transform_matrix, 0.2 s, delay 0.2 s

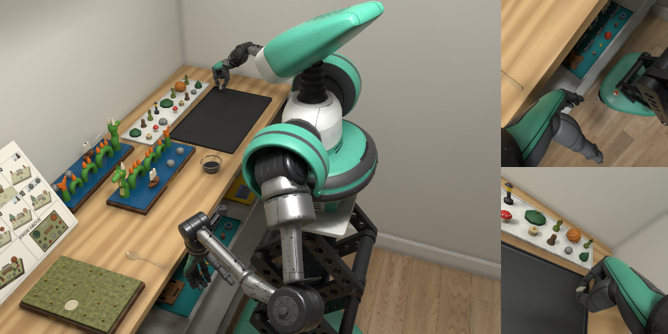R 559 -630 43, 6 -2 -100, 97 -24 6, 2, tips 15 33 124, 16 56 125, 7 45 65, -10 42 57, -22 41 52. L 181 268 -28, -61 10 -78, -74 26 61, 96, tips 15 12 123, 21 -106 124, 4 -106 125, -13 -107 122, -28 -104 102. Base. Camera -190 1032 1035, 27 -74 -62, -94 -35 1
right matrix: 0.244 0.968 0.055 0.559 0.970 -0.243 -0.019 -0.630 -0.004 0.058 -0.998 0.043; gripper: 0.002; thumb: 0.015 0.033 0.124; index: 0.016 0.056 0.125; middle: 0.007 0.045 0.065; ring: -0.010 0.042 0.057; little: -0.022 0.041 0.052
left matrix: -0.267 -0.744 -0.612 0.181 -0.959 0.265 0.097 0.268 0.090 0.613 -0.785 -0.028; gripper: 0.096; thumb: 0.015 0.012 0.123; index: 0.021 -0.106 0.124; middle: 0.004 -0.106 0.125; ring: -0.013 -0.107 0.122; little: -0.028 -0.104 0.102
base: 0.000 0.000 0.000

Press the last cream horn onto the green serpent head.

right matrix: 0.041 0.998 0.057 0.562 0.999 -0.041 -0.002 -0.536 0.000 0.057 -0.998 0.072; gripper: 0.000; thumb: 0.016 0.041 0.123; index: 0.017 0.050 0.123; middle: 0.007 0.045 0.064; ring: -0.011 0.042 0.057; little: -0.021 0.040 0.052
